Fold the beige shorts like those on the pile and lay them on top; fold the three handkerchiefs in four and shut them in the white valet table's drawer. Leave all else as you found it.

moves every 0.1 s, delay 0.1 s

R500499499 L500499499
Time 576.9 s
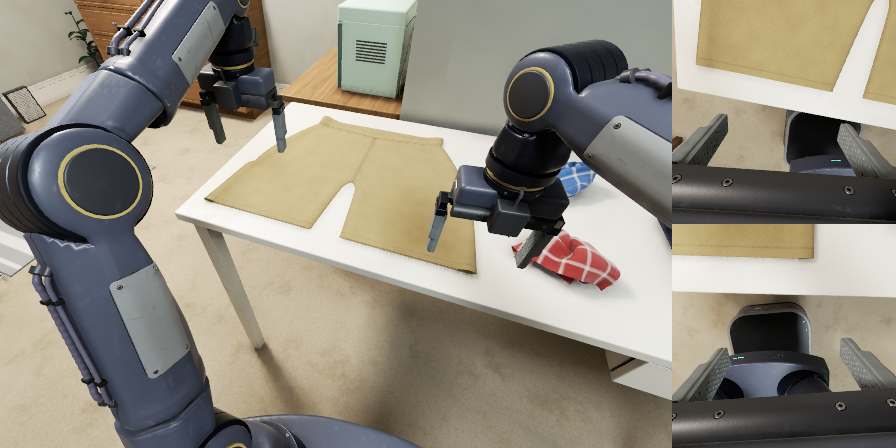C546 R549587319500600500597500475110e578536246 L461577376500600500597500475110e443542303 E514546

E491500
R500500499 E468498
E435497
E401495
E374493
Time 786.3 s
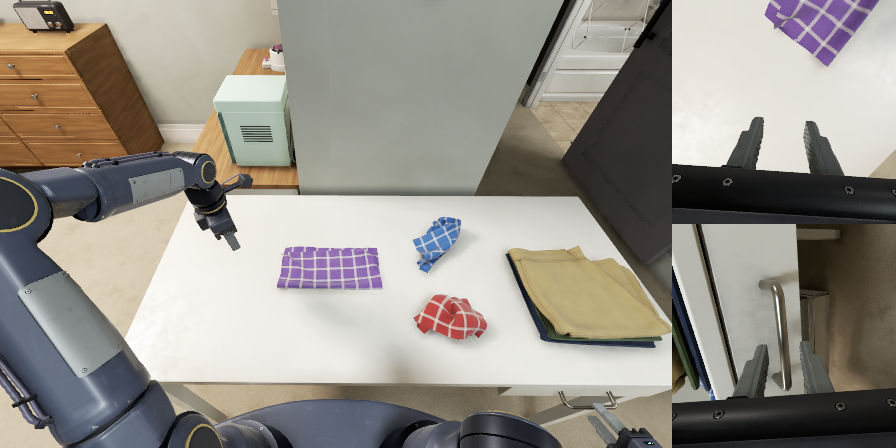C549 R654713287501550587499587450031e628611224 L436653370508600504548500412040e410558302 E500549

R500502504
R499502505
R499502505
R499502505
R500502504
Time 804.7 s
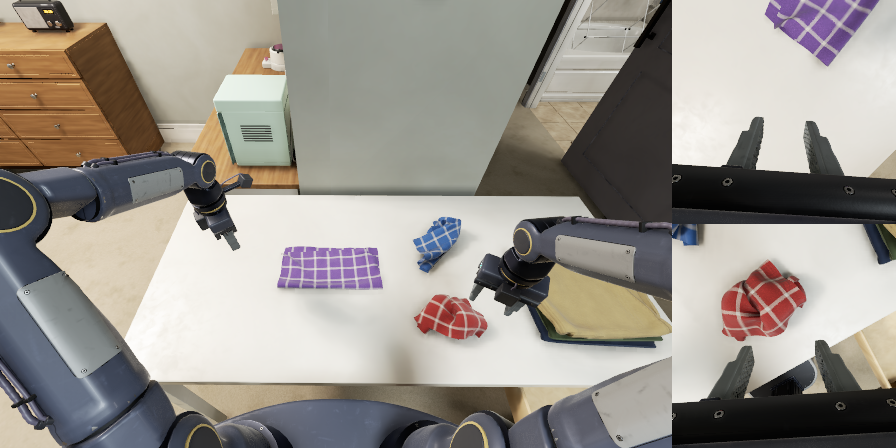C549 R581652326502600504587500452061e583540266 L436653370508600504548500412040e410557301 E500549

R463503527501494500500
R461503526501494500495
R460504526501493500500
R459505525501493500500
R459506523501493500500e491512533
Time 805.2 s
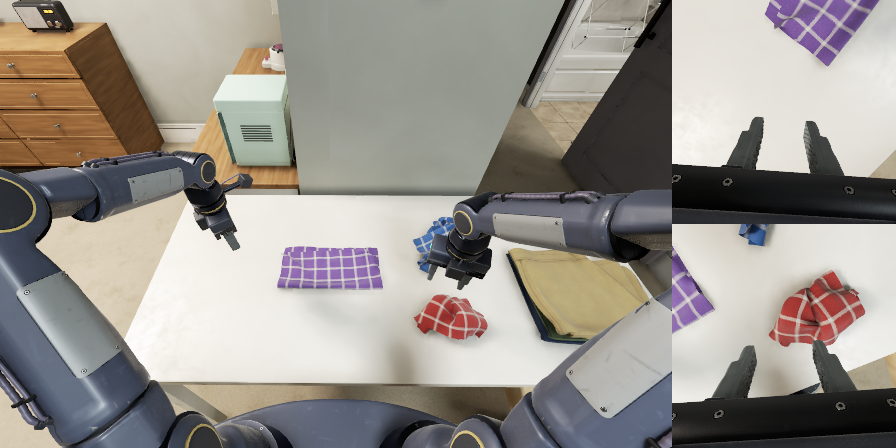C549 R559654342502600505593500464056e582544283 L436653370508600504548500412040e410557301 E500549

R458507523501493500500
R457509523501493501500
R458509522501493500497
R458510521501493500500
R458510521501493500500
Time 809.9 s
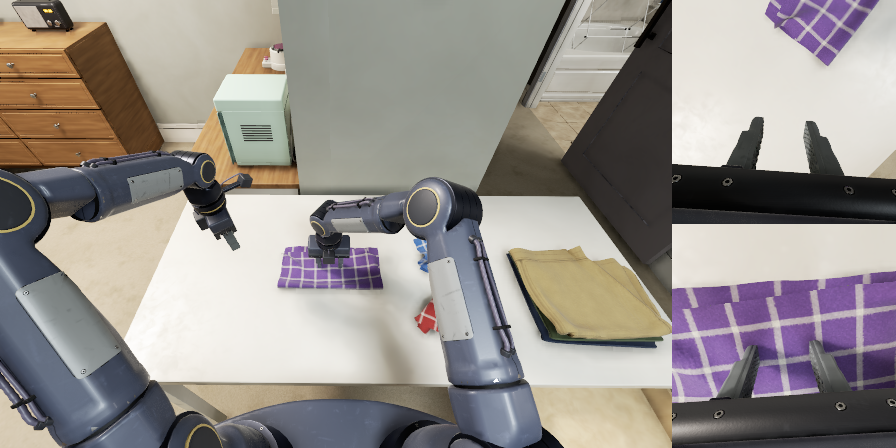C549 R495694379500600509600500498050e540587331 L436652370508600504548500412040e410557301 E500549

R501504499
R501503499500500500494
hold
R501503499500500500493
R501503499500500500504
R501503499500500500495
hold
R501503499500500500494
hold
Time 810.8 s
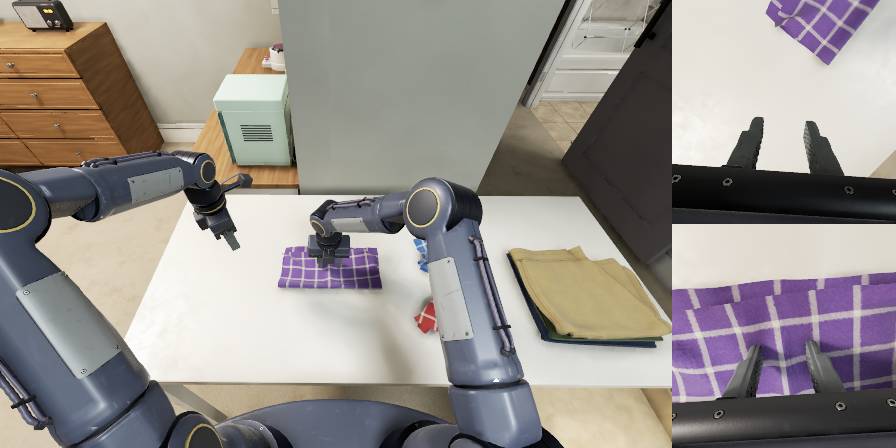C549 R495694379500600509600500498044e541587332 L436652370508600504548500412040e410557301 E500549

hold
hold
R501503499500500500495
hold
hold
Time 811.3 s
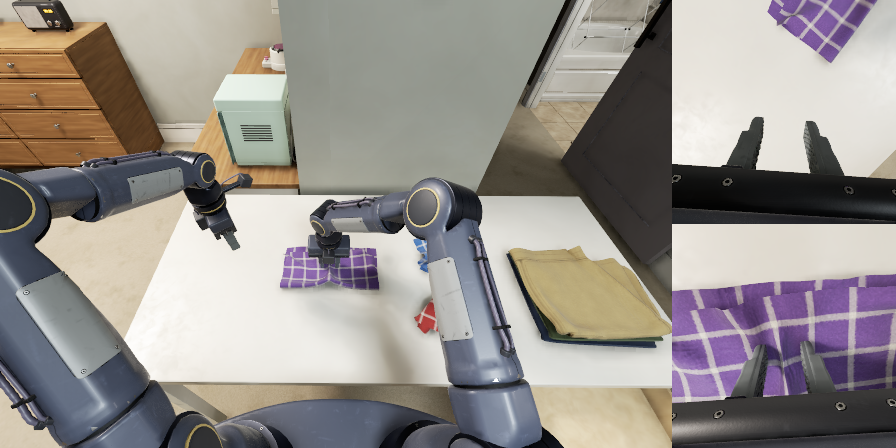C549 R495694379500600509600500498033e541587332 L436652370508600504548500412040e410557301 E500549

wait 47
R501503499500500500492
hold
hold
hold
R501503498500500500495
hold
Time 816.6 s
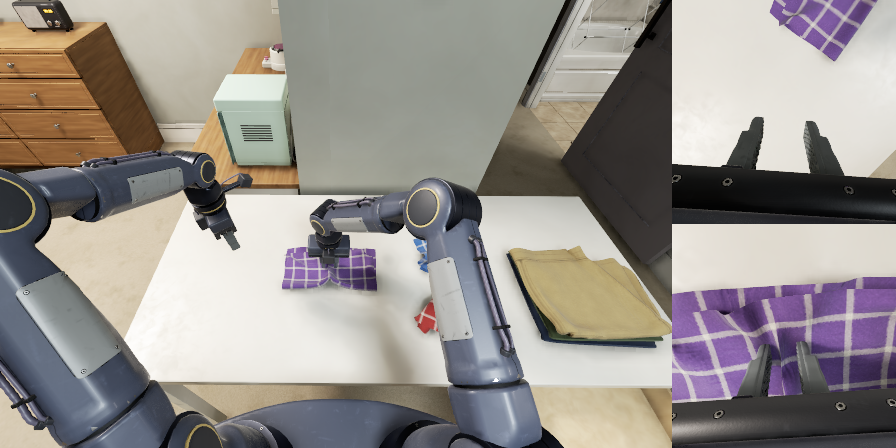C549 R495694379500600509600500498025e541587332 L436652370508600504548500412040e410557301 E500549

R501503499500500500494
hold
R502503498500500500493
R502503498500500500493
hold
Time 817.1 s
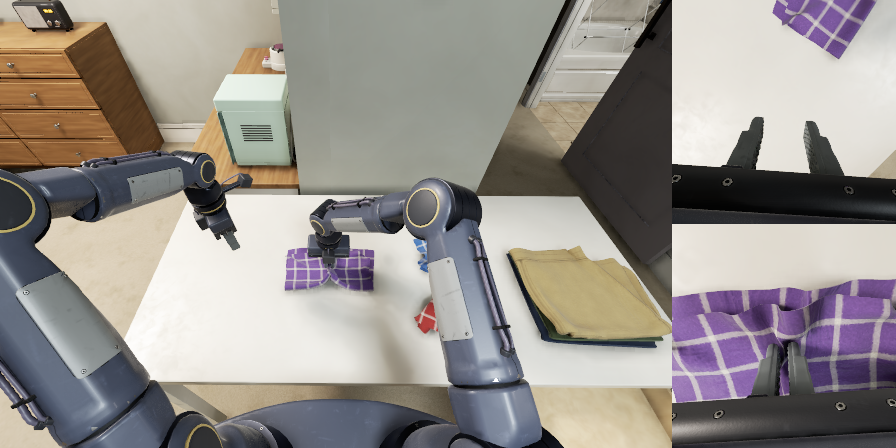C549 R495694379500600509600500498006e541587332 L436652370508600504548500412040e410557301 E500549

R502503498500500500495
hold
R501504499
hold
R501503498
hold
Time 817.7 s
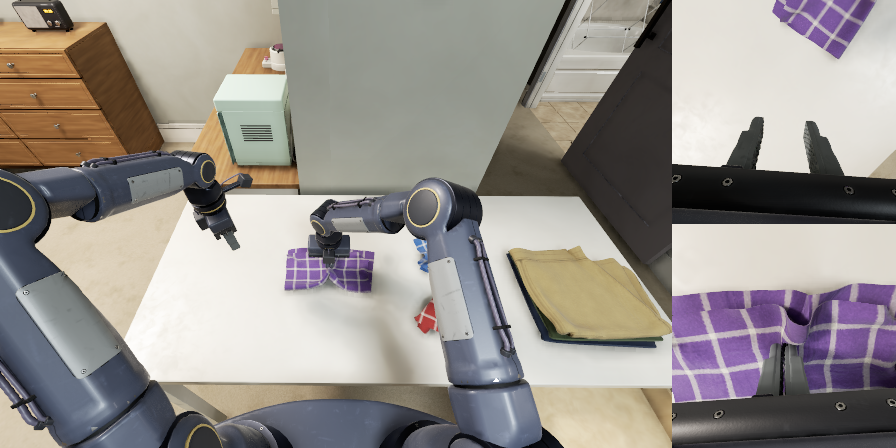C549 R495694379500600509600500498002e541587332 L436652370508600504548500412040e410557301 E500549

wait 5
R501494498
R501485497
R501477498
R501476497
R500476497
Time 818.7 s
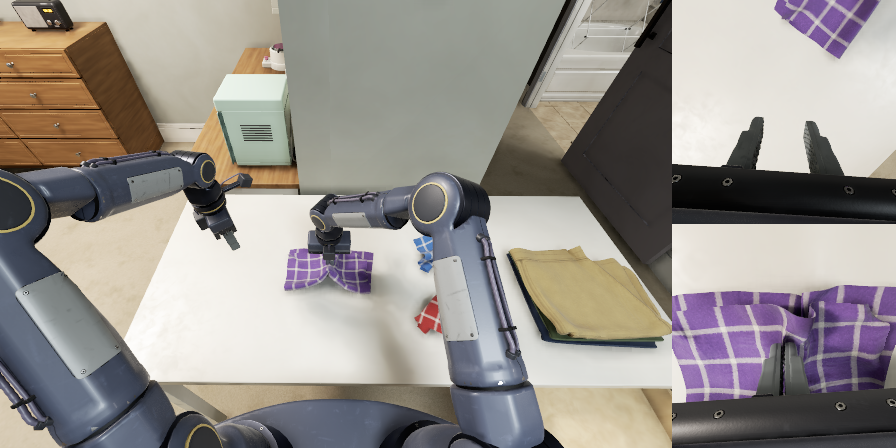C549 R496687378500600509600500498002e542583330 L436652370508600504548500412040e410557301 E500549

R500477496
R501478496
R501477496
R501477497
R501477496
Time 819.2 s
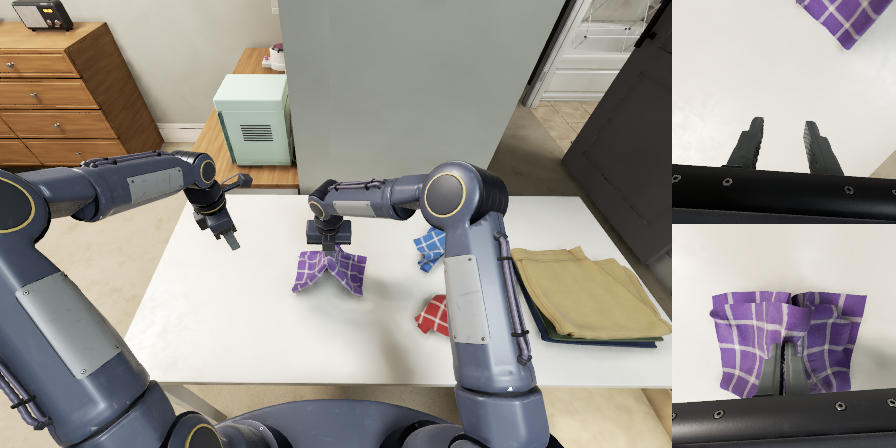C549 R495676377500600509600500498002e544575326 L436652370508600504548500412040e410557301 E500549

R502478496
R502478496
R502478495
R502477495
R503478495e507492495
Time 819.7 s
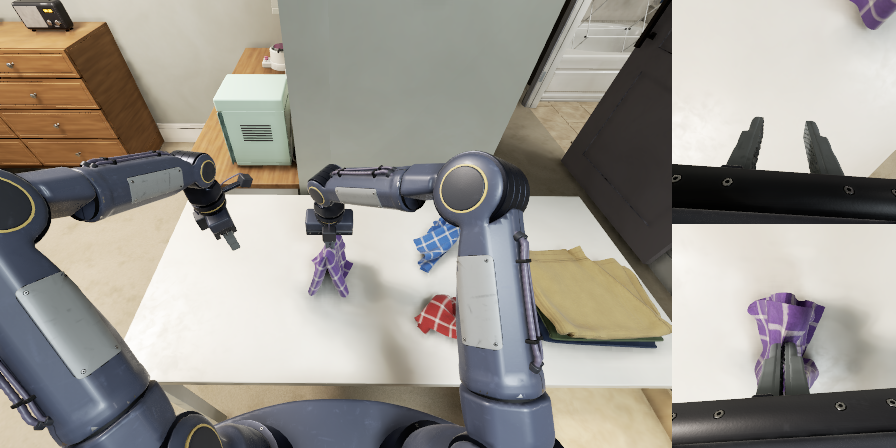C549 R496665375500600509600500498002e546568322 L436652370508600504548500412040e410557301 E500549

R504478495
R505478494
R505478494
R505477494
R505480494
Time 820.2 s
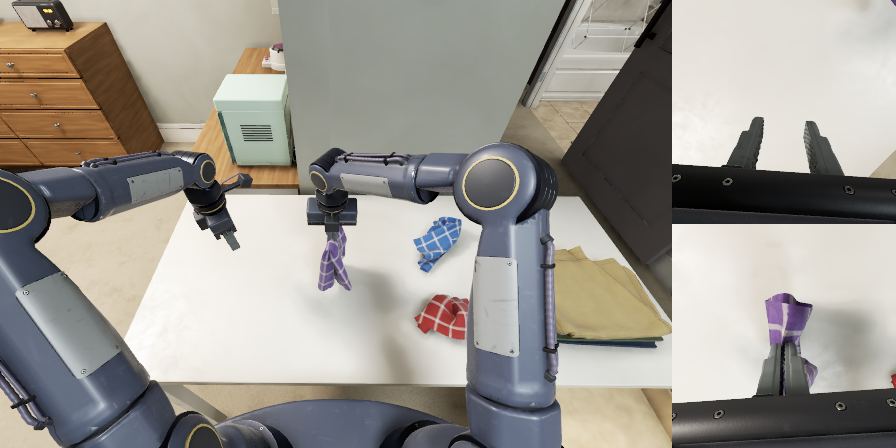C549 R498653372500600509600500498002e550562318 L436652370508600504548500412040e410557301 E500549

R503487495
hold
hold
hold
R501499499
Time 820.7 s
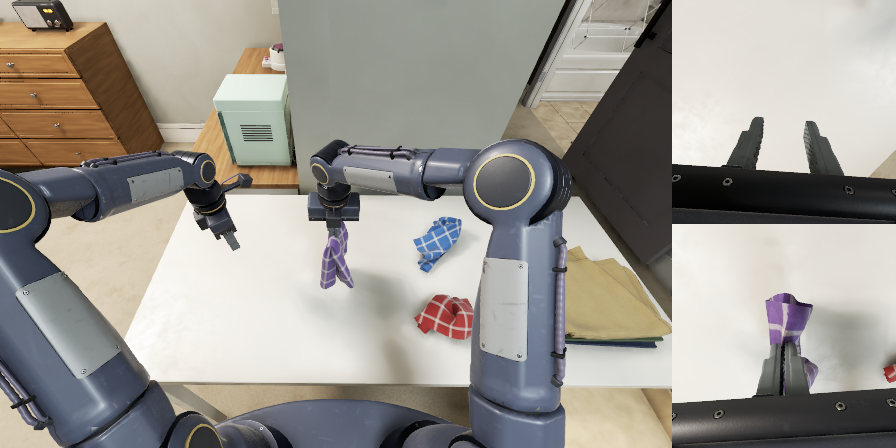C549 R499648371500600509600500498002e551560316 L436652370508600504548500412040e410557301 E500549

hold
hold
R502499499
hold
hold
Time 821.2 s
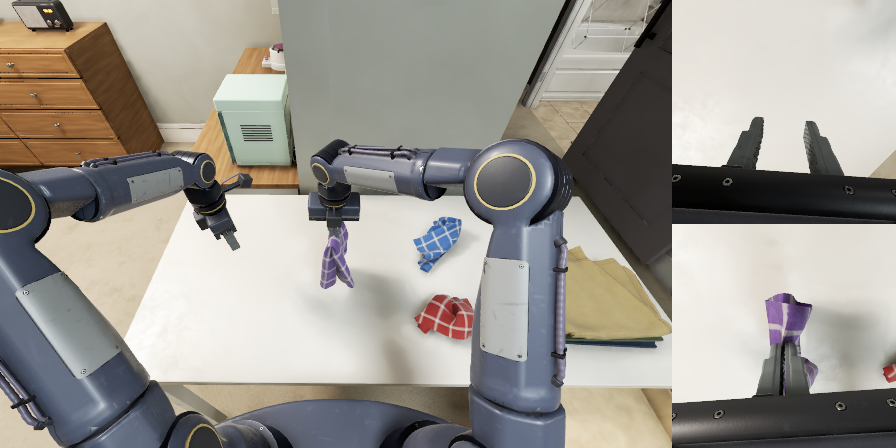C549 R499648371500600509600500498002e551560316 L436652370508600504548500412040e410557301 E500549

hold
hold
hold
hold
hold
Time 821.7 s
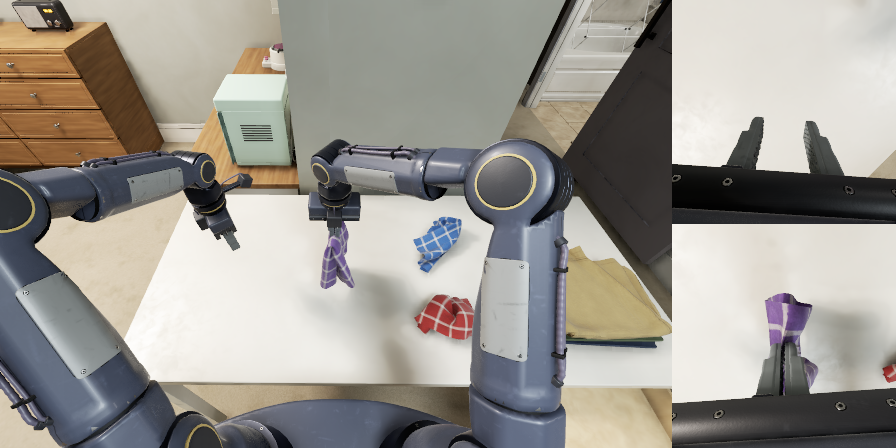C549 R499648371500600509600500498002e551559316 L436652370508600504548500412040e410557301 E500549

hold
hold
hold
hold
hold
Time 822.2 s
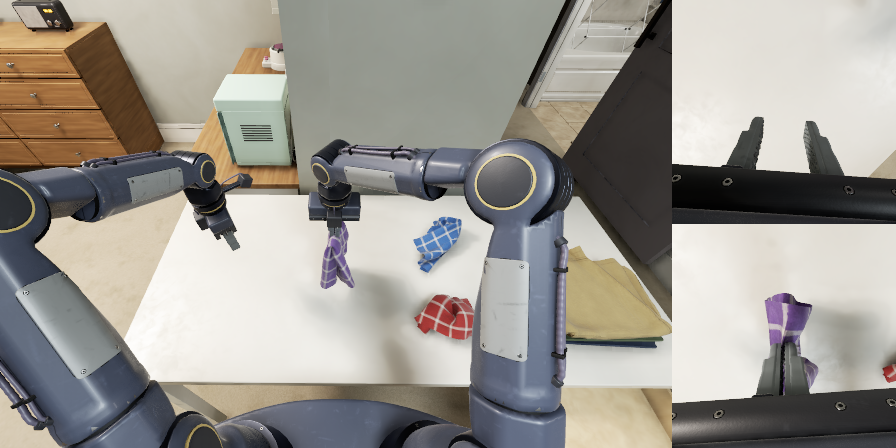C549 R499648371500600509600500498002e551559316 L436652370508600504548500412040e410557301 E500549

hold
R514496494500503500500
R527492489500507500500
R534490486500508500500
R534490485500508500500
R533491486499508500500
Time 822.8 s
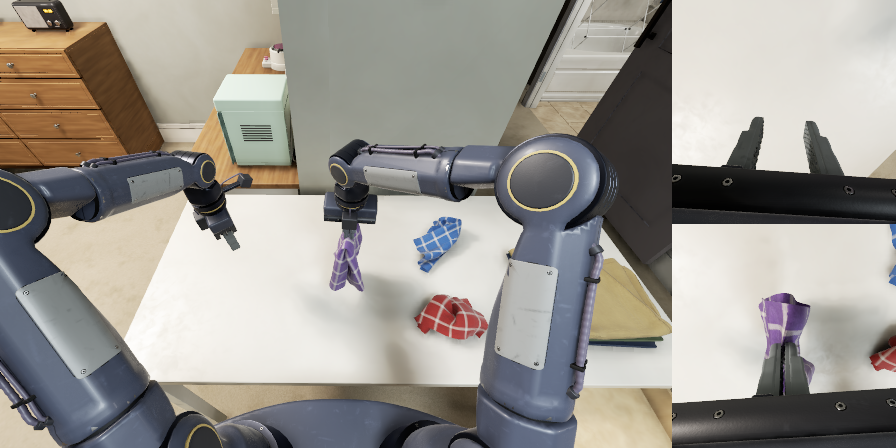C549 R509645367501600509599500490002e557555311 L436652370508600504548500412040e410557301 E500549

R533492486499508500500
R533493486500508499500
R532493485500508499500
R532493485500508500500e519492481
R531493485500508500500
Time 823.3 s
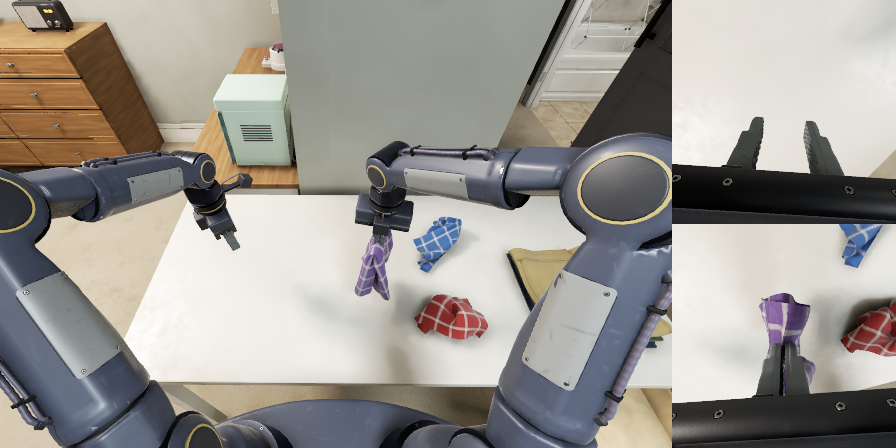C549 R525642360502600508597500477002e567548300 L436652370508600504548499412040e410557301 E500549

R531494484500508500500
R530495484500508500500
R532495484499508500500
R531495484499508500500
R531496483500508500500
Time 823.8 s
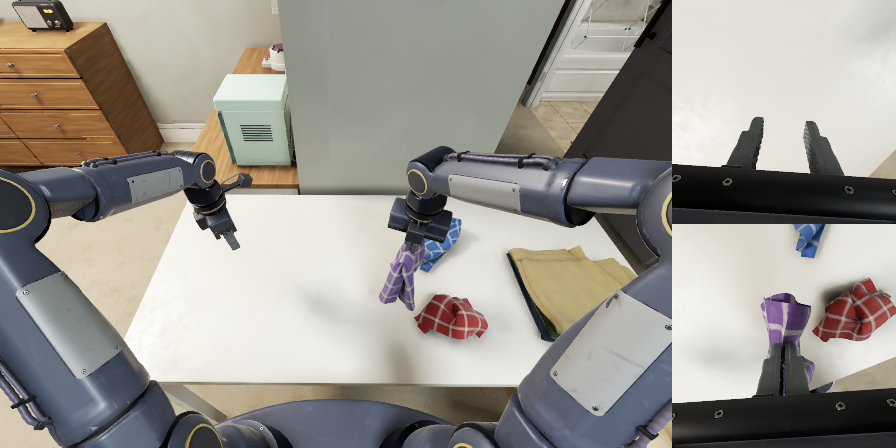C549 R543639352503600508592500461002e575543288 L436652370508600504548500412040e410557301 E500549

R531497483500508499500
R530497483500508500500
R530497483500508500500
R530498482500508500500
R530498482500508499500
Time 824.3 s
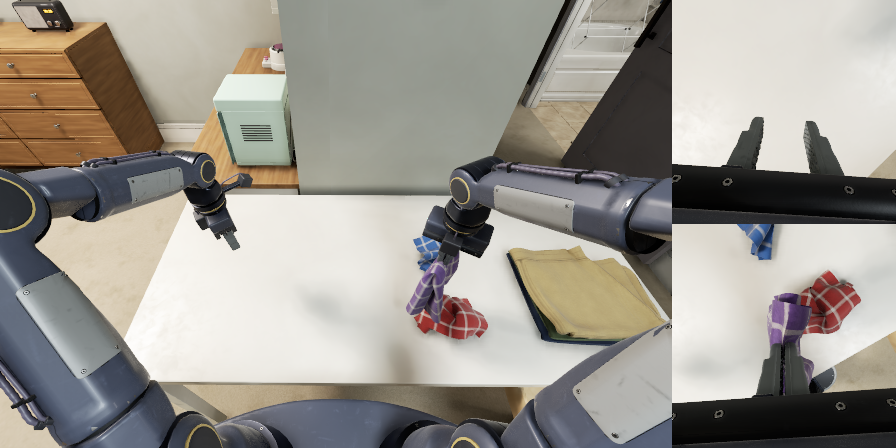C549 R558637343504600508586500449002e579540276 L436652370508600504548500412040e410557301 E500549

R530499482500508500500
R529499481500508500500
R528500480499508500500
R529500479499508499500
R528501478500508499500
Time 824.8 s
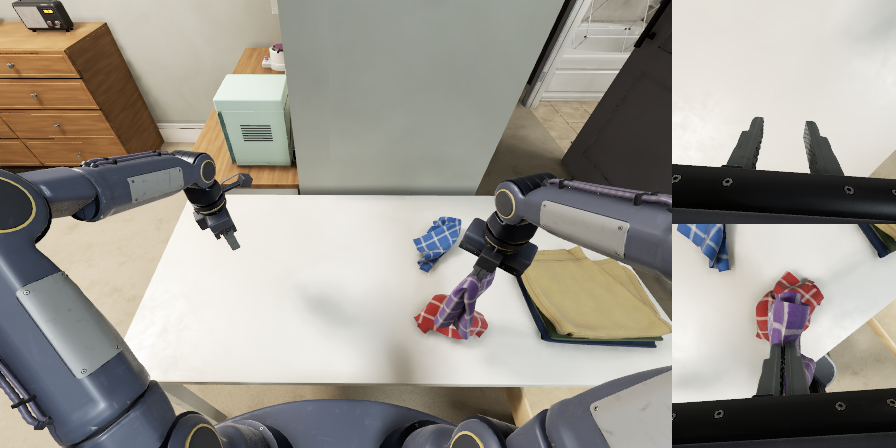C549 R572637335505600507578500438002e580538264 L436652370508600504548500412040e410557301 E500549

R527501476500508500500
R527502475500508500500
R527503474500508500500
R527503474500508500500
R526503474500508500500
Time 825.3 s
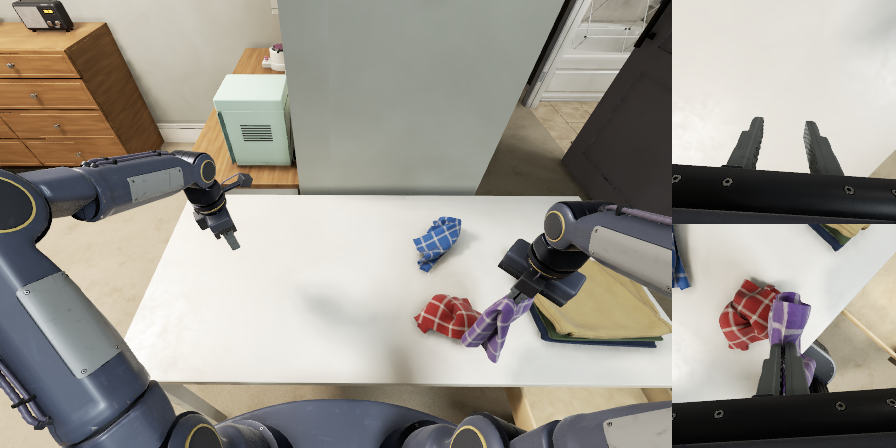C549 R587638322506600506568500427002e579536254 L436652370508600504548500412040e410557301 E500549

R527503473500509499500
R526504473500509499500
R527505473500508500500
R527505473500508500500
R527505474500508500500
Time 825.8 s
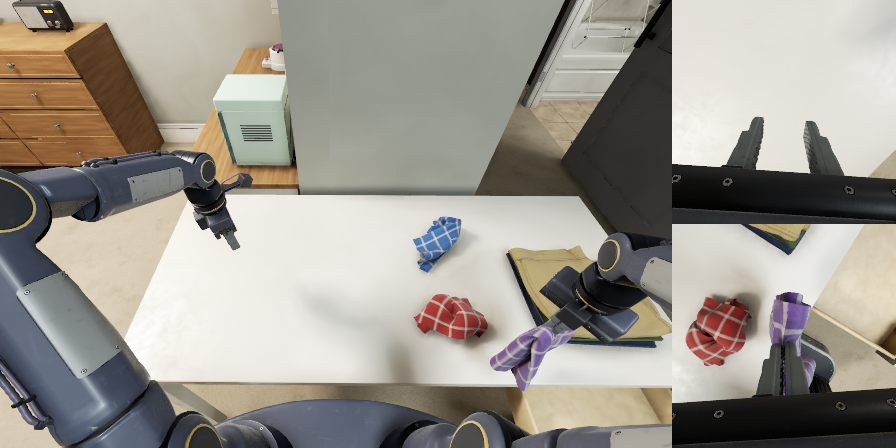C549 R603641307507600505555500417002e575535246 L436652370508600504548500412040e410557301 E500549

R526505476499508500500
R526506478499508499500
R527507478500509499500
R527506479500509500500
R527506481500508500500
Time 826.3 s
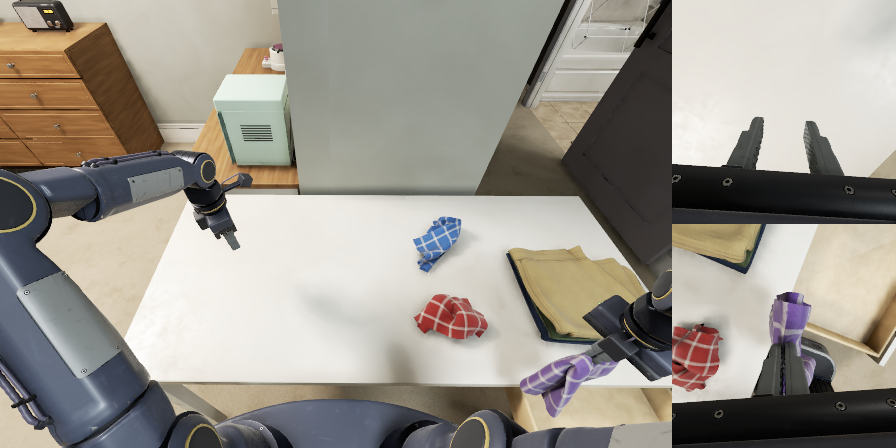C549 R615644296508600503543500410002e574535246 L436652370508600504548500412040e410557301 E500549

R528507483500508500500
R528507485500508499500
R527507488500508499500
R527507491500508500500
R529508494500508500500
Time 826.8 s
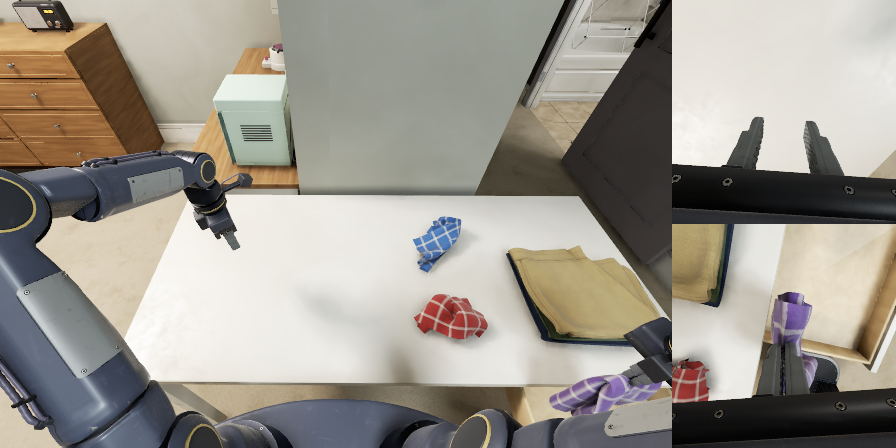C549 R631648288508600502528500404002e578536253 L436652370508600504548500412040e410557301 E500549

R532509495500507500500
R535509495500506499500
R537509496500506499500
R540511497500506499500
R540513498500506500500
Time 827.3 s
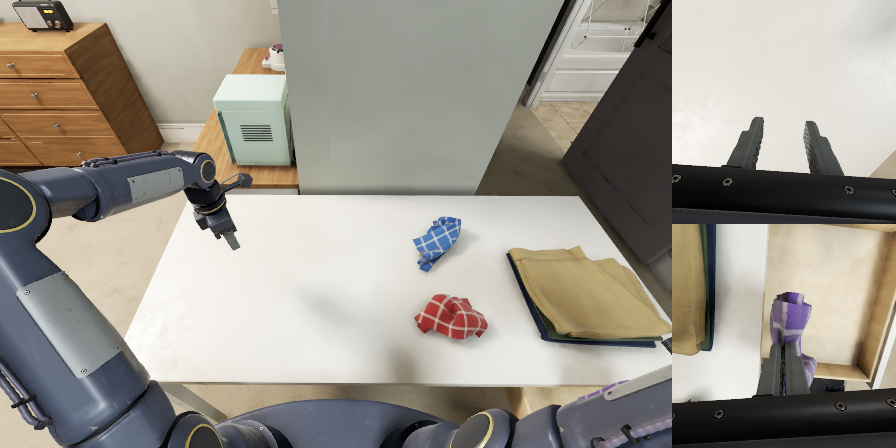C549 R647653286509600501517499401002e588542264 L436652370508600504548500412040e410557301 E500549

R539514498501506500500
R536514498501505499500
R534516498500505499500
R529517499500506499500
R522518500500506499500
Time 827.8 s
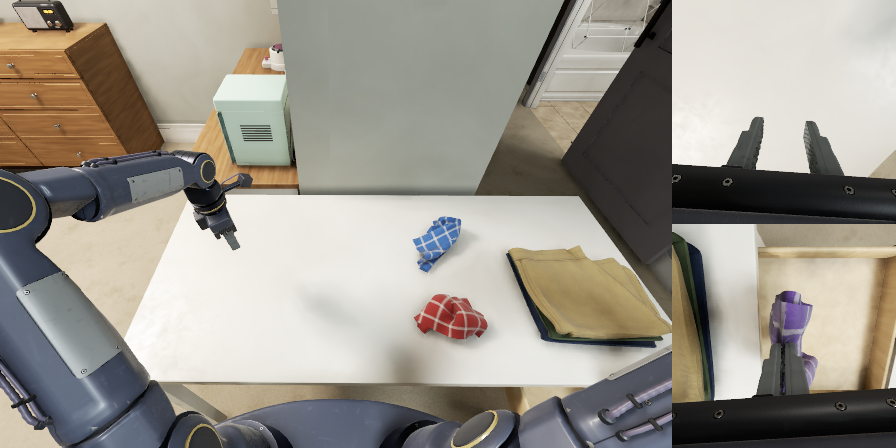C549 R669662285508600500506499400002e602553274 L436652370508600504548500412040e410557301 E500549

R516519499500506500500
R508522499500504500500
R503526499
R500531499501501499500
R499531499
